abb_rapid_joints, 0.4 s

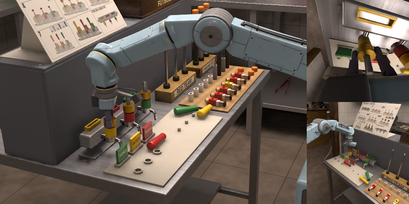R joints -11 66 -2 48 -20 78 -37, 745 126 108, -1 0 -100, 42 -91 0, 36. Torso joints 576. Base. Camera 8 1260 741, 42 -82 -39, -89 -44 -4
MoveAbsJ [-11.0,65.8,-1.7,48.5,-20.5,78.0,-37.2], vmax, fine, tool0;
g_MoveTo 35.7;
Set_torso [576.0];
Set_base [0.0,0.0,0.0];

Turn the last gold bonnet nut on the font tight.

MoveAbsJ [-13.5,68.9,-9.3,42.2,-14.7,82.2,-4.8], vmax, fine, tool0;
g_MoveTo 25.7;
